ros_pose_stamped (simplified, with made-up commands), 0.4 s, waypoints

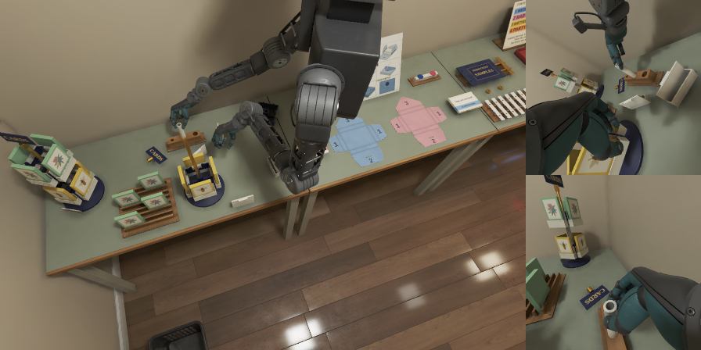R 641 8 128, 2 58 -82, 100 -3 0, 17, tips 15 28 124, 24 60 125, 6 60 125, -10 40 62. L 394 95 160, 4 41 -91, -100 -5 -7, 24, tips 15 -27 124, 24 -66 126, 6 -66 125, -10 -40 66. Base. Camera 56 804 1311, 11 -46 -88, -98 -21 -1
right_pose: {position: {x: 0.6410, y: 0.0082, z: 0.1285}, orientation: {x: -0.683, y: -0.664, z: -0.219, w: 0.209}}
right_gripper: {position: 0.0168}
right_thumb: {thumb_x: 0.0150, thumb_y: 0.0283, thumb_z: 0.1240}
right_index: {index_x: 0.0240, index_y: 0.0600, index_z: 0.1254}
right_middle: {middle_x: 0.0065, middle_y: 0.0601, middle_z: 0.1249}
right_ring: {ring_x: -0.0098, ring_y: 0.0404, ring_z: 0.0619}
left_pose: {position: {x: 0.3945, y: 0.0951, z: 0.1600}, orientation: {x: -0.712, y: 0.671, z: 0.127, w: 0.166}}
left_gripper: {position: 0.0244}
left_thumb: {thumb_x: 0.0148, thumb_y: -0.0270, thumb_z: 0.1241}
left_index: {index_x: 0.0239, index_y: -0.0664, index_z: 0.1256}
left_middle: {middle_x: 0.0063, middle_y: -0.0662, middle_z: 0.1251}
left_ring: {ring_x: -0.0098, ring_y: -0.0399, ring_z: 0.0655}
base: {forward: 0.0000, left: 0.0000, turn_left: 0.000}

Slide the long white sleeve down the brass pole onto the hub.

right_pose: {position: {x: 0.6410, y: 0.0083, z: 0.1395}, orientation: {x: -0.683, y: -0.664, z: -0.219, w: 0.210}}
right_gripper: {position: 0.0020}
right_thumb: {thumb_x: 0.0161, thumb_y: 0.0374, thumb_z: 0.1219}
right_index: {index_x: 0.0227, index_y: 0.0539, index_z: 0.1235}
right_middle: {middle_x: 0.0062, middle_y: 0.0552, middle_z: 0.1231}
right_ring: {ring_x: -0.0098, ring_y: 0.0414, ring_z: 0.0578}
left_pose: {position: {x: 0.3947, y: 0.0948, z: 0.1599}, orientation: {x: -0.712, y: 0.671, z: 0.127, w: 0.166}}
left_thumb: {thumb_x: 0.0148, thumb_y: -0.0271, thumb_z: 0.1241}
left_index: {index_x: 0.0238, index_y: -0.0670, index_z: 0.1256}
left_middle: {middle_x: 0.0063, middle_y: -0.0663, middle_z: 0.1250}
left_ring: {ring_x: -0.0098, ring_y: -0.0399, ring_z: 0.0656}
